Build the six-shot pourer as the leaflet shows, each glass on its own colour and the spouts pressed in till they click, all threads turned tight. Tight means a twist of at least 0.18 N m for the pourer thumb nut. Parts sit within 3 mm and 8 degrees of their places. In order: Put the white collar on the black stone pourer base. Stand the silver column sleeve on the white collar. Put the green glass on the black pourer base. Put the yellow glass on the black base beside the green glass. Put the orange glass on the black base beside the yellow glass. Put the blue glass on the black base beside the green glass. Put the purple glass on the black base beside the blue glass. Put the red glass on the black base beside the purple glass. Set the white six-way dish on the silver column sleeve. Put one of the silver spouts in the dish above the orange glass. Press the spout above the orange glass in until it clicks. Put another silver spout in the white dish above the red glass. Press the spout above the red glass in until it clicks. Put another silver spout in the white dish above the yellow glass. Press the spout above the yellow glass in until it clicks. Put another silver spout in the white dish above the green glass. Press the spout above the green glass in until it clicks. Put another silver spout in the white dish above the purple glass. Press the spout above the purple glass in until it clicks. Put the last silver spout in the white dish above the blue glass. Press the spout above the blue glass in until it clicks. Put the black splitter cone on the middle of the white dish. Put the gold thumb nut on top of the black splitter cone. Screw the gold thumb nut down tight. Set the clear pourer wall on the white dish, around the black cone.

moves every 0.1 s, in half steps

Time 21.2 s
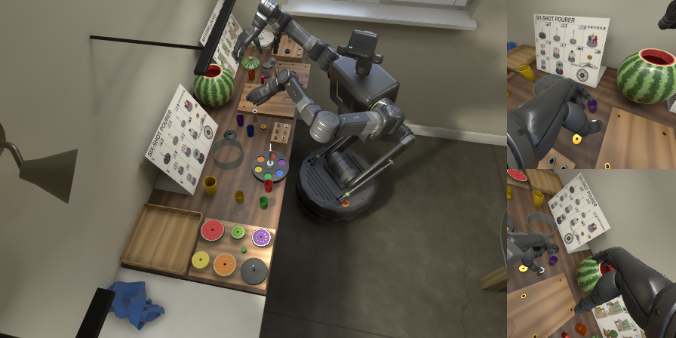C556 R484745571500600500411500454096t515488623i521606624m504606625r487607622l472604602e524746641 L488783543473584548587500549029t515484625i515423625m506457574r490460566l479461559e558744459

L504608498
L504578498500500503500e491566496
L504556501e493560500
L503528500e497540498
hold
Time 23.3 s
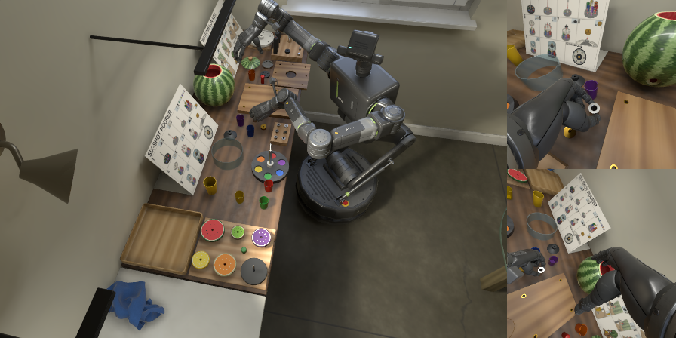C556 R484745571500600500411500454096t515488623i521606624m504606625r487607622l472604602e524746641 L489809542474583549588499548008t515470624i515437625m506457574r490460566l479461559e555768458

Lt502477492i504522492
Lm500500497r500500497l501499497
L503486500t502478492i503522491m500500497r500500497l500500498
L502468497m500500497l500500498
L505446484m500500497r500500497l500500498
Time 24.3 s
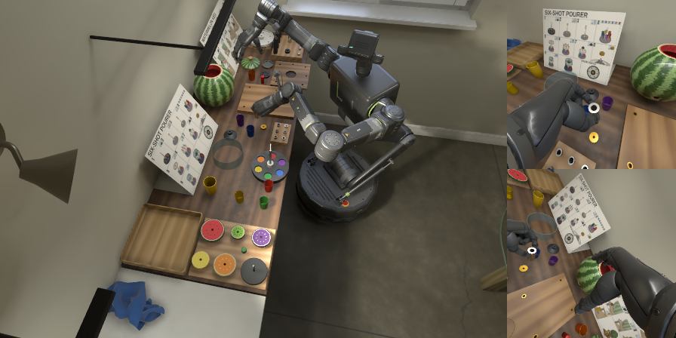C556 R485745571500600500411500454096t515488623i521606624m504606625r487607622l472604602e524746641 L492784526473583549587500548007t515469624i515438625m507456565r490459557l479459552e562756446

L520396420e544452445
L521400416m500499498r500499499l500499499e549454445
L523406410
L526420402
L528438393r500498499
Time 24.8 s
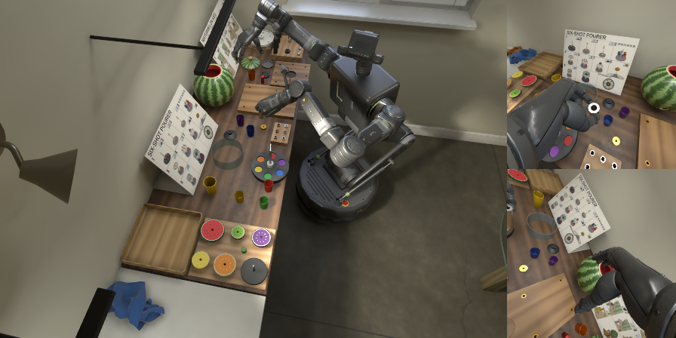C556 R485745571500600500411500454096t515488623i521606624m504606625r487607622l472604602e524746641 L497763506473583549588500548007t515469624i515438625m507455562r490458556l478458551e575746431

L528456383
L530472377e577512435
L531486376e579520439
L528494386499500502500e574522448
L525500404e562520461
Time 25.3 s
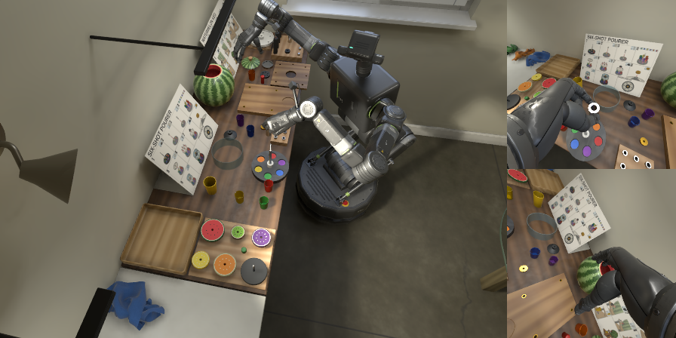C556 R485745571500600500411500454096t515488623i521606624m504606625r487607622l472604602e524746641 L504757474473583549588500548007t515469624i515438625m507455562r490457556l478458551e593749416

L518508433
L509520464
L504522488
hold
hold
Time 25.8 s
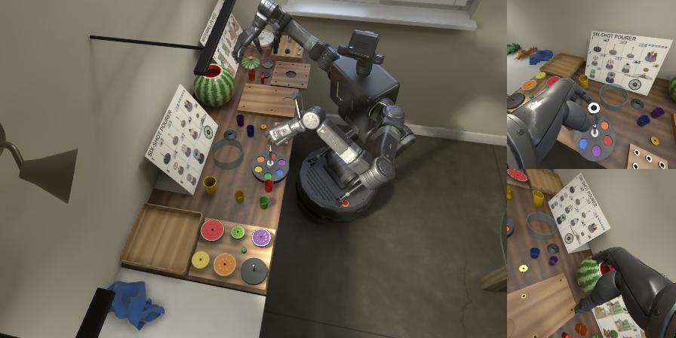C556 R484745571500600500411500454096t515488623i521606624m504606625r487607622l472604602e524746641 L506761467473583549588500548007t515469624i515438625m507455562r490457556l478458551e600753412

L503498500
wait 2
L504500501
L504502501
L504514501
L503526500
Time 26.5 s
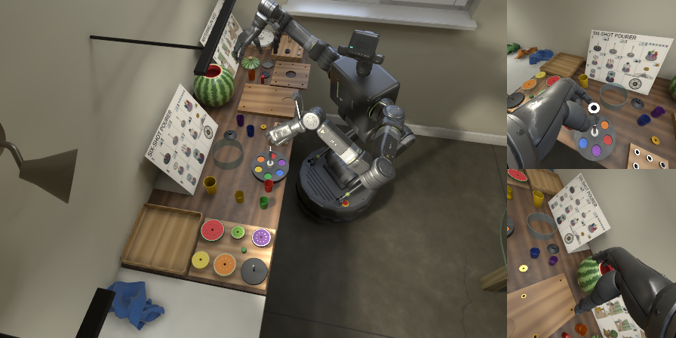C556 R485745571500600500411500454096t515488623i521606624m504606625r487607622l472604602e524746641 L506763467473583549588500548007t515469624i515438625m507455562r490457556l478458551e600754412

L503540500
L503546500
L503550500
L503550500
L503552500
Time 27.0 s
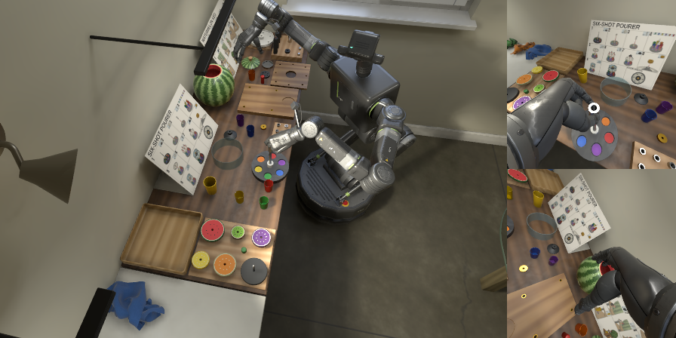C556 R485745571500600500411500454096t515488623i521606624m504606625r487607622l472604602e524746641 L506775467473583549587500548007t515469624i515438625m507455562r490457556l478458551e602760410

L503552500e509522494
L503552500e508520496
L503550500e508522496
L503552500e507526498
L503550500e507526498
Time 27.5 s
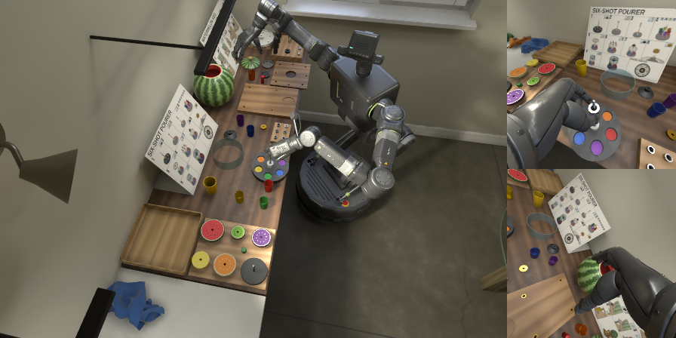C556 R485745571500600500411500454096t515488623i521606624m504606625r487607622l472604602e524746641 L506788467473583549588500548007t515469624i515438625m507455562r490457556l478458551e603766409

L503548500e506524499
L503544500
L503534500
L503522500
hold
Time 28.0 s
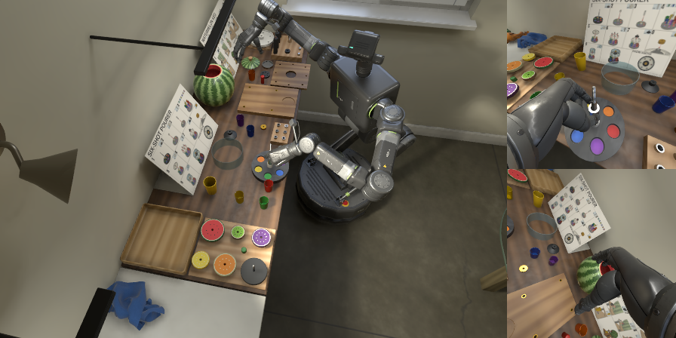C556 R485745571500600500411500454096t515488623i521606624m504606625r487607622l472604602e524746641 L506798467473583549588500548007t515469624i515438625m507455562r490457556l478458551e605771409

L503502500
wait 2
L503498500t502483495i503517494
L503496500t501494499i501506499
Lt500501500i500499500
L504492498t500501500i500499500
L507482490t500502500i500499500
L511470478t500502500i500499500
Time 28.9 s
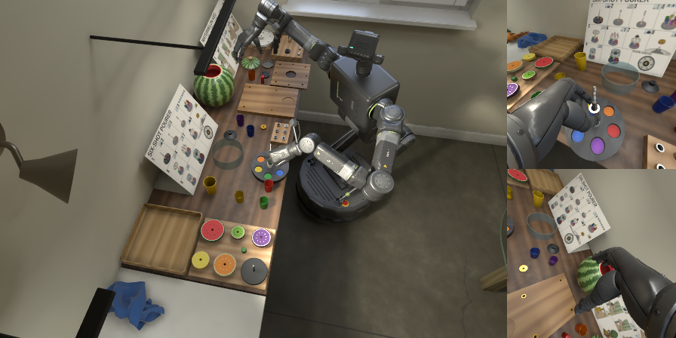C556 R484745571500600500411500454096t515488623i521606624m504606625r487607622l472604602e524746641 L507797467473583549588500548011t515471624i515435626m507455562r490457556l478458551e605771409

L508466463496500499500t500506500i500495500m500500502r500501501l500501501
L501470448489502494500t500510500i500489500r500501502
L488480426478506489500t500515500i500485500m500502507r500502506l501502505
L477492408469508484500t500515500i500485500m500502508r500501504l501501504
L471504396466508482500i500490500m500501507r500501507l501502504e480472507
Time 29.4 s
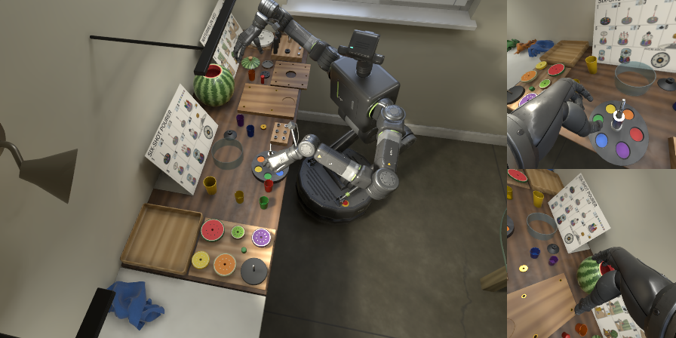C556 R485745571500600500411500454096t515488623i521606624m504606625r487607622l472604602e524746641 L505792451480590538589501545033t515486625i515420626m507457569r490459561l479460555e606765408

L470514390462508481500m500499505r500501505l501502503e476474509
L473526392460510483500l500501503
L474534398462510484500
L477538410466508485500
L483534430471504488500r500500501l500499501
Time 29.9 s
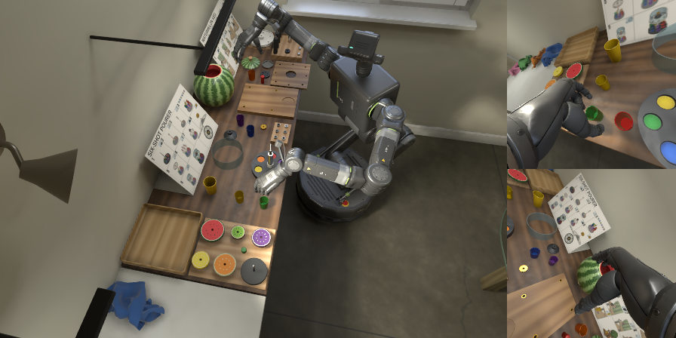C556 R485745571500600500411500454096t515488623i521606624m504606625r487607622l472604602e524746641 L498800424497600509593499538041t515492624i515415626m507456574r490460565l479462558e599762411

L490534457482502494500
L496532482491502498500
L501520496
hold
L503498500
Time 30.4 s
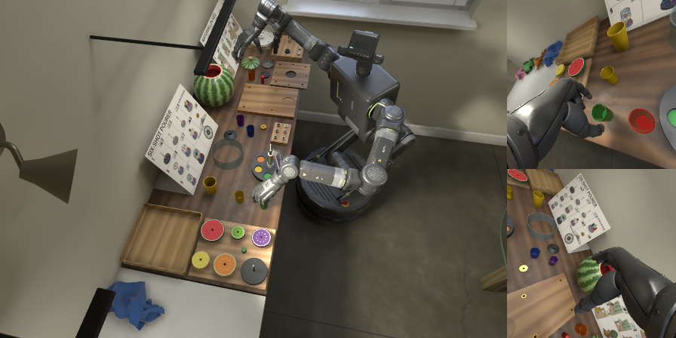C556 R485745571500600500411500454096t515488623i521606624m504606625r487607622l472604602e524746641 L497806418500600501593499536041t515492624i515415626m507456574r490460566l478461559e598764412

hold
hold
L502508501t500496500i500504500
L502518501499500502500
L503526502t500496500
L503528502t500496500i500504500
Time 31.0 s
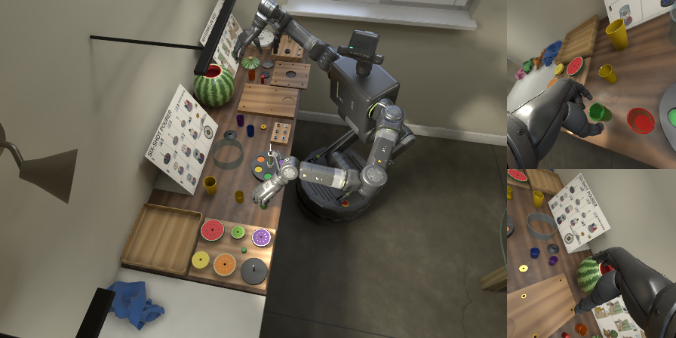C556 R485745571500600500411500454096t515488623i521606624m504606625r487607622l472604602e524746641 L497809418500600500593500537036t515488624i515419626m507456574r490460566l478461559e598766412

L503526500i500505500
L501518498t500497500i500505500e497502500
L503508500t500496500i500506500
Lt500496500i500506500
L502498501t500496500i500506500
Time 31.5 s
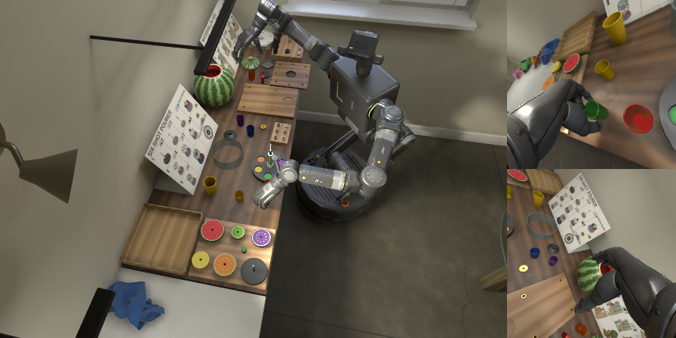C556 R485745571500600500411500454096t515488623i521606624m504606625r487607622l472604602e524746641 L497814418500600500593500537026t515483624i515427626m507456574r490460566l478461559e598767412

Lt500496500i500507500
Lt500496500i500507500
Lt500499500i500503499
Lt501493499i501507498m500500499r500500499
Lt501487497i502512496m500500497r500500497l501500497
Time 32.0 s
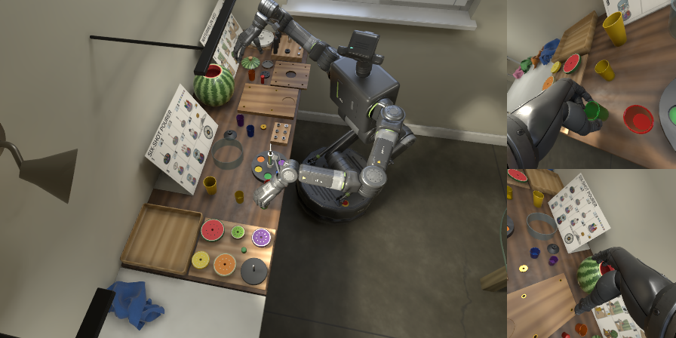C556 R485745571500600500411500454096t515488623i521606624m504606625r487607622l472604602e524746641 L497814418500600500593500537022t515481625i515432626m507456574r490460566l478461559e598767412

Lt501484497i502514496
L502486501m500500497r500500497
L500468503t501485497i502515496m500500497r500500497l501499498
L487448518m500500497l501499498
L468442536498500499500m500500497r500500497l500500498
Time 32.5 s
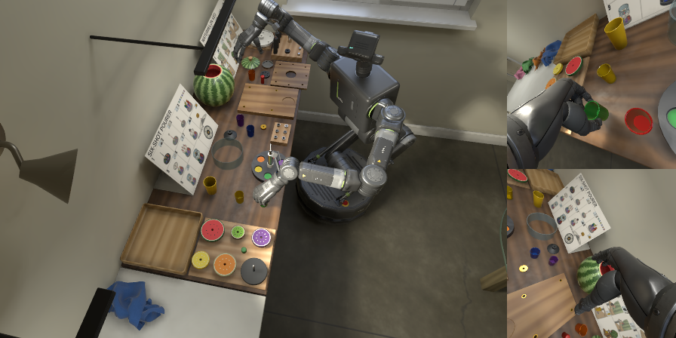C556 R485745571500600500411500454096t515488623i521606624m504606625r487607622l472604602e524746641 L496809419499600500593501537021t515480624i516432625m507456569r490460562l479460555e597765412

L453438562m500500497r500500497l500500498
L445436583e431464545
L459446604m500500497r500499497l500499498e436464545
L486466618e456474535
L525492609
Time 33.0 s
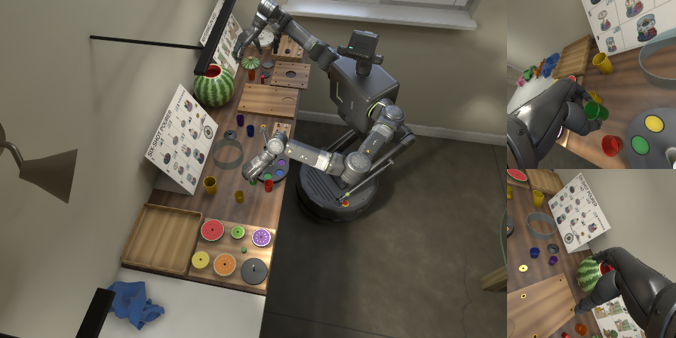C556 R484746571500600500411500454096t515488623i521606624m504606625r487607622l472604602e524746641 L486796438500600499593500537021t515480624i516432625m507456565r491459558l479460553e582757421

L563508583m500499498r499499499l500499499
L582524547
L574528521
L552532507r500499499
L526534502e516512489
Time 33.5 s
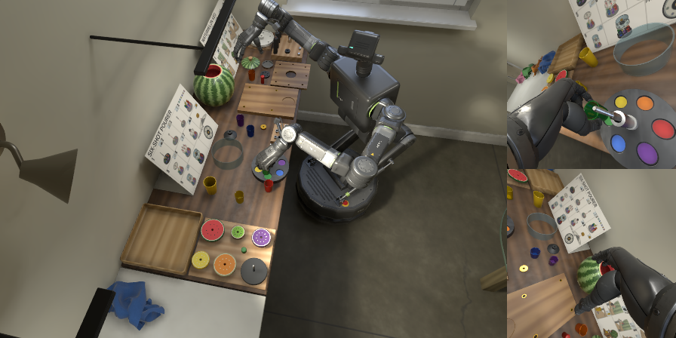C556 R485745571500600500411500454096t515488623i521606624m504606625r487607622l472604602e524746641 L501801454500600499593501537021t515480624i516432625m507455562r490458557l478458551e589760417

L510528500501500498500
L503514500
hold
hold
hold
L501506498
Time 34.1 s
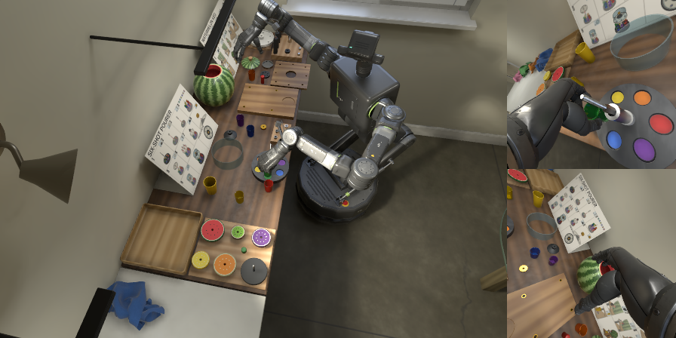C556 R485745571500600500411500454096t515488623i521606624m504606625r487607622l472604602e524746641 L502805454500600500593500537021t515480624i516432625m507455562r490458556l478458551e590761416

L501514498
L503520500
L503516500
L504510498
hold
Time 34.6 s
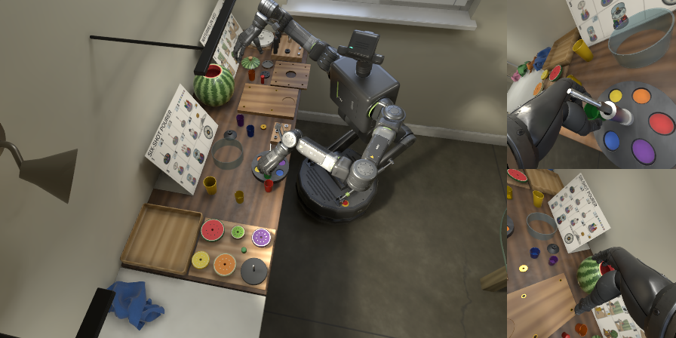C556 R484745571500600500411500454096t515488623i521606624m504606625r487607622l472604602e524746641 L502809454500600500593500537021t515480624i516432625m507455562r490458556l478458551e590763416

hold
hold
L501496498t500492499i500507499
Lt499500500i500501500
L503494500t500501500i500499500
L503492500t500502500i501499500
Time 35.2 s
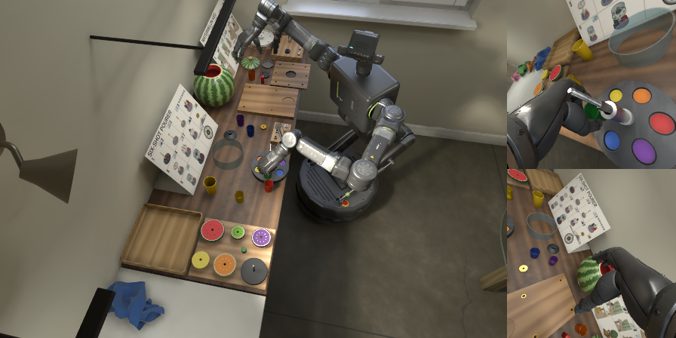C556 R484745571500600500411500454096t515488623i521606624m504606625r487607622l472604602e524746641 L502809454500600500593500537024t515482624i515430626m507455562r490458556l478458551e590763416

L503476500t500502500i500498500
L500458497t500503500i500498500
L490442490503498502500t500507500i500490500m500501504r500500503l500501501
L478442476508496503500t500511500i500486500m500501506r500501504l500502505
L450462447514492505500t500507500m500500506r500503504l500501504e490490507
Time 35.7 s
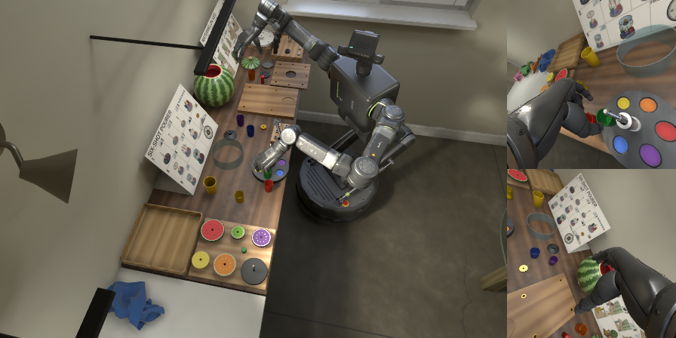C556 R485745571500600500411500454096t515488623i521606624m504606625r487607622l472604602e524746641 L498798451499600503592500539038t515491625i516418626m507456567r490458559l478460554e589759417

L420486420518490509500m499500506r500501505e482504511
L405506406520488510500m499500506l500500502e471518518
L404516405520488510500r500500504e458526529
L414520415517490510500r500500502e455526533
L430524430513492510500r500500502l501500502e455524536
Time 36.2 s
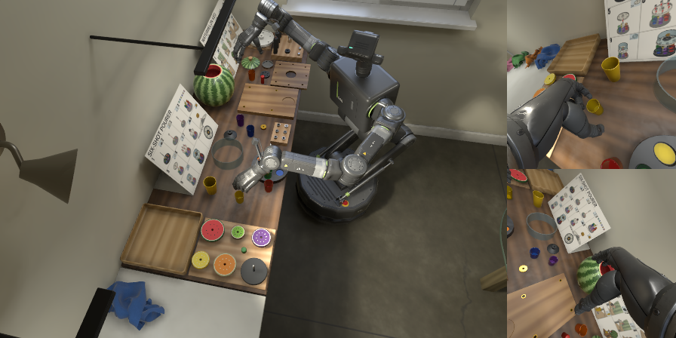C556 R484746571500600500411500454096t515488623i521606624m504606625r487607622l472604602e524746641 L475801430491598519588499547041t515492624i515415626m506456574r490460565l478460557e581763422

L457530455507494508500e470522527
L480532477r500500501
L494522491500498503500l500500501
Ll500501501
hold
hold
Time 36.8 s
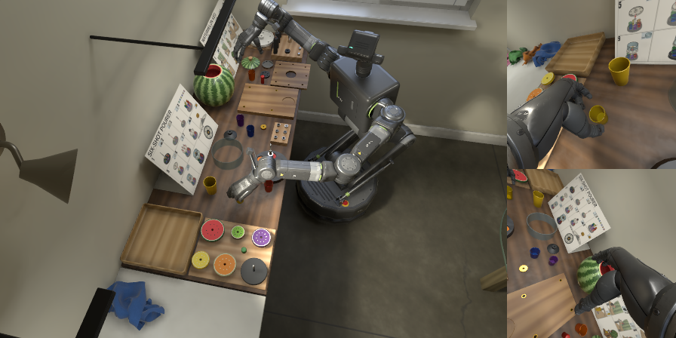C556 R485745571500600500411500454096t515488623i521606624m504606625r487607622l472604602e525746641 L470806425489597521587500548041t515492624i515415626m506456574r490460566l479461559e577766426

L503508500t500498500i499502500
L504518498t500496500i499504500
L504528498t500496500i500504500
L501530498t500496500i500504500
L503526500t500496500i500505500
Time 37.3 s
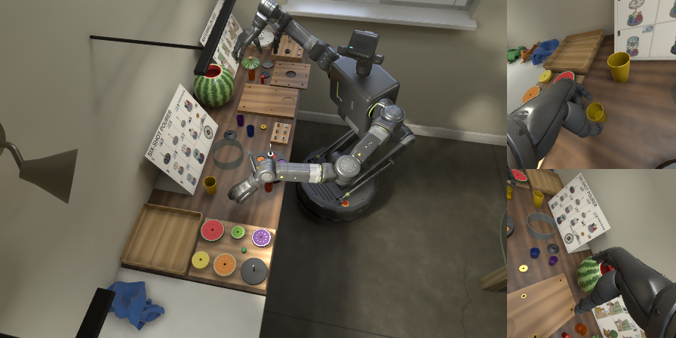C556 R484745571500600500411500454096t515488623i521606624m504606625r487607622l472604602e524746641 L471810425489597521587500549036t515489624i515419626m506456574r490460566l479461559e577769426

L503518500i500505500
L503508500t500496500i500505500
Lt500496500i500506500
Lt500496500i500506500
Lt500496500i500506500
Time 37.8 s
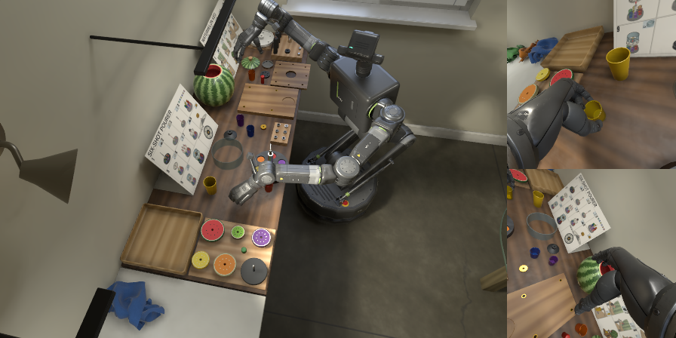C556 R485745571500600500411500454096t515488623i521606624m504606625r487607622l472604602e525746641 L470814425488597521587500549027t515483624i515426626m506456574r490460566l479461559e577770426

Lt500496500i500506500
Lt500496500i500507500
Lt500499500i500503500
Lt501494499i501507498r500500499
Lt501488497i502512496m500500497r500500497l501500498
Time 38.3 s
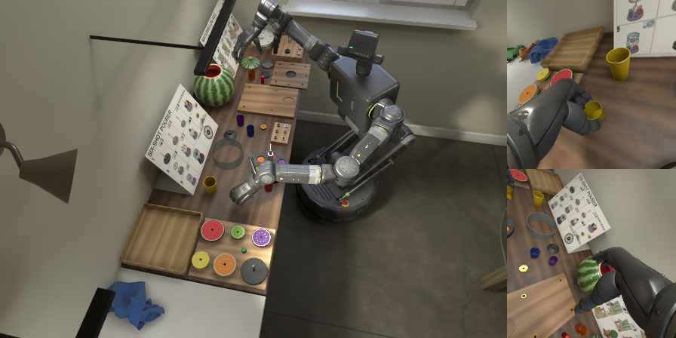C556 R484745571500600500411500454096t515488623i521606624m504606625r487607622l472604602e525746641 L470814425488597521587500549022t515481625i515432626m506456574r490460566l479461559e577770426

L504488501500502500500t501484497i502515496
L506468505m500500497r500500497l501499497
L516458525500510503500t501484497m500500497r500500497
L532462557500522503500t501485497m500500497l500500498
L549472585500534500500m500500497r500500497l500500498e532492471
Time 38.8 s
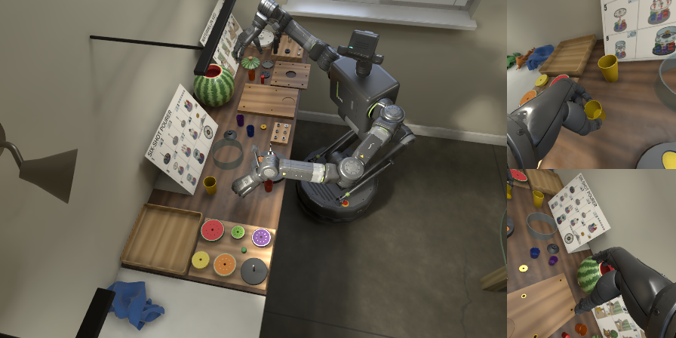C556 R485745571500600500411500454096t515488623i521606624m504606625r487607622l472604602e525746641 L474807433490597522592501539020t515479624i516432626m506456568r490460561l479461555e580769423

L559474602501542498500e532492474
L561474609501544498500m500500497r500499497l500499498e527494480
L561472609500544500500e521498486
L555480597500540500500m500500497r500499498l500499498e512500491
L544488578501532498500
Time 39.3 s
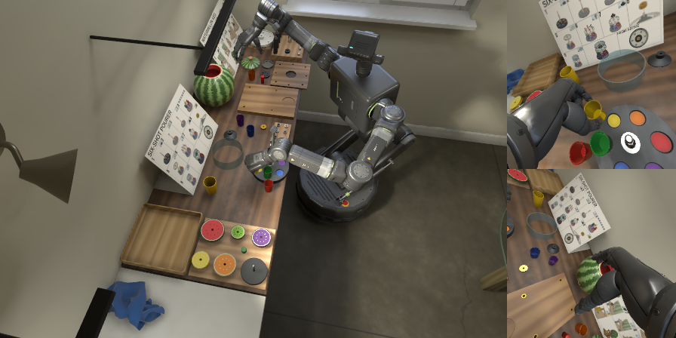C556 R485745571500600500411500454096t515488623i521606624m504606625r487607622l472604602e524746641 L489802458498597523600501505020t515479624i515432626m506456564r490459558l479459553e586767418

L529502552503520500500m500499498r499499498l500499498
L516520525503510500500
L508524506
hold
hold
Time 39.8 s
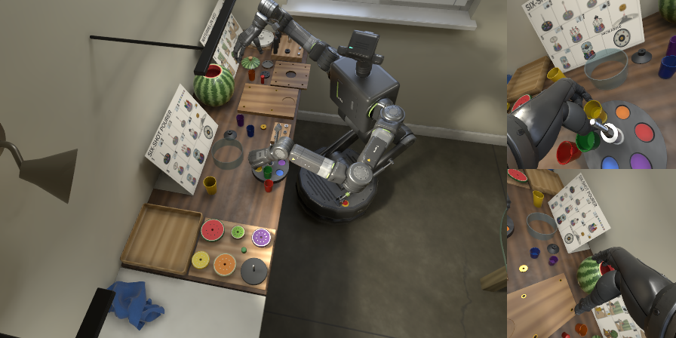C556 R484745571500600500411500454096t515488623i521606624m504606625r487607622l472604602e524746641 L491805463500597525600500498021t515479624i515432626m506455563r490458556l478458551e587770418

hold
L500506500
L500516500
L503520500
L503516500
L503510500
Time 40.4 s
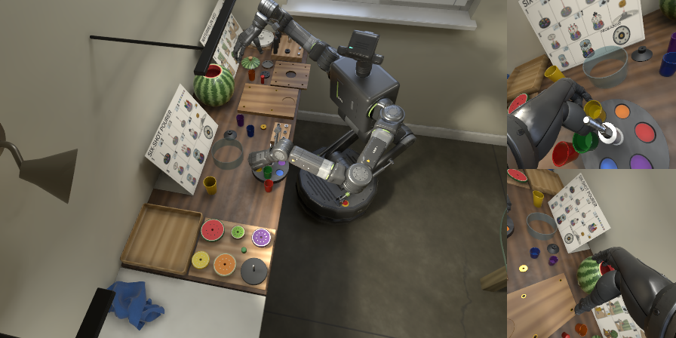C556 R484745571500600500411500454096t515488623i521606624m504606625r487607622l472604602e524746641 L491809464500597525600500498021t515479624i515432626m506455563r490458556l478458551e587772418

hold
hold
hold
Rm500499500
Ri498500500m500485500r500492501l500499501
Ri496500500m500453485r500462496l502480507
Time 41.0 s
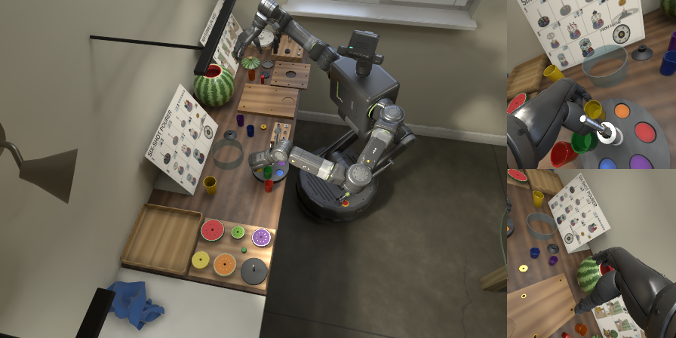C556 R485745571500600500411500454096t515488623i520606624m504597625r487601622l472603603e524746641 L491809464500597525600500498021t515479624i515432626m506455563r490458556l478458551e587772418

Ri495500500m501445465r502437471l505448498
Rm502458453r502447450l507438471
Ri498500500m502482464r502474451l505459452
Rr501495473l502486462
Rl500500482
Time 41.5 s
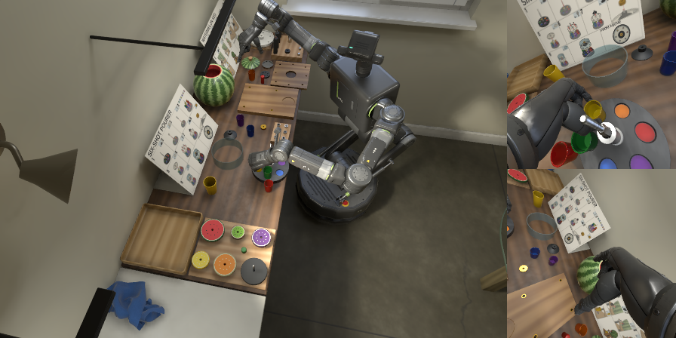C556 R485745571500600500411500454071t515488623i516605624m506543575r490540568l478538563e524746641 L491809464500597525600500498021t515479624i515432626m506455563r490458556l478458551e587772418

hold
Rr500500499
R504498495497500500500
R506500489494500498500r500501499
R508500483488500496500
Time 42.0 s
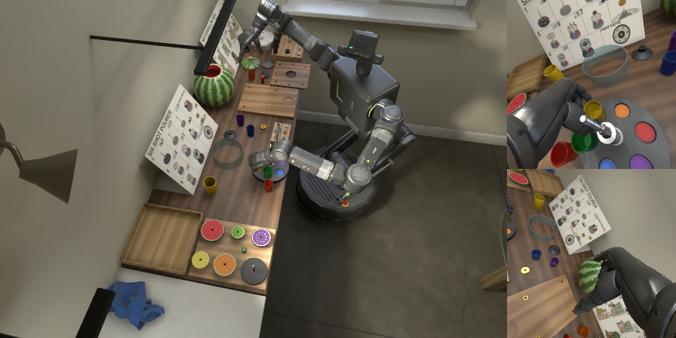C556 R485746570501600498411500454071t515488623i515605624m506543575r490540567l478538560e524746641 L491809464500597525600500498021t515479624i515432626m506455563r490458556l478458551e587772418

R510502477482500494500
R513502470479500492500
R515502464473500490500e508504509
R520500457468502486500e510506513
R522496454462502481500e510510513
